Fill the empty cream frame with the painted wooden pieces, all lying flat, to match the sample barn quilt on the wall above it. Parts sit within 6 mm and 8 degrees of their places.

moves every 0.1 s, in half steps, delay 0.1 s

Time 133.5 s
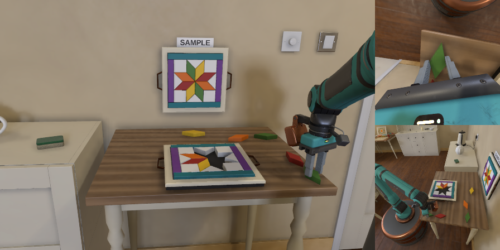C518 R599604444500600500412500453037

R498498499500500500490
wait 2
R499494497
R499470497
R498446499
R485432499500498500500
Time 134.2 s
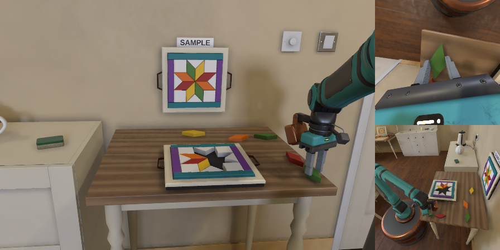C518 R599600444500600500412500453037

R465436502500496500500
R427450504500490500500
R394464506500486500500
R366478510500480500500
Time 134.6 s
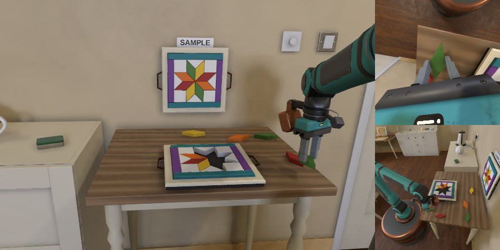C518 R591591445500600500413500450037

R351490511501478503500
R343496511501478503500
R341498512501478503500
R340498511500478503500
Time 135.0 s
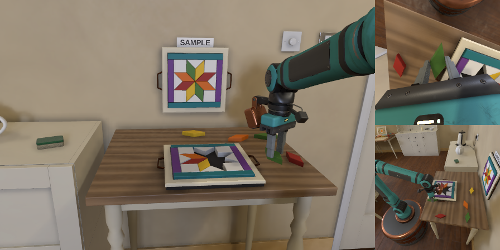C518 R561589448501600500422501438037

R342500512500478503500
R349510510500478503500
R363520510500480503500
R394522508500486503500
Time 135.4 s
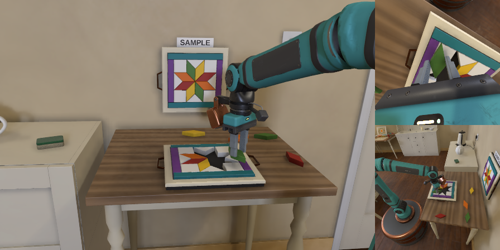C518 R534591450501600500431501428037

R429520504500490503500
R463512501
hold
R496500498
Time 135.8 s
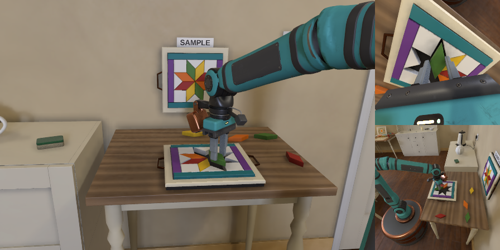C518 R525593451500600500434500425037

hold
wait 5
R503500497
R507504496
R507506496
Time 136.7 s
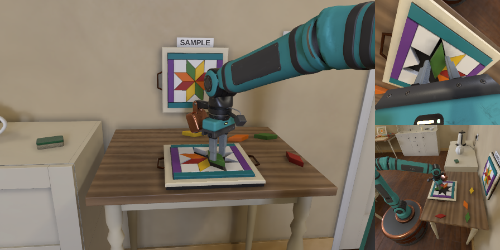C518 R525594450500600500434500425037

R503508497
R502510499
R500514497
R502514496500498500500
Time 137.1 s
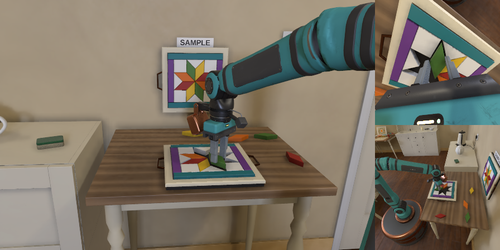C518 R526595450500600500434500425037

R502512493500496500500
R502508493500496500500
hold
R500502497
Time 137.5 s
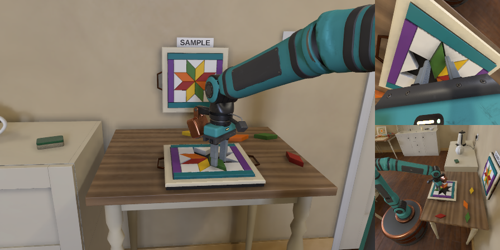C518 R526598450500600500435500424037

hold
hold
hold
R502498499500500500510
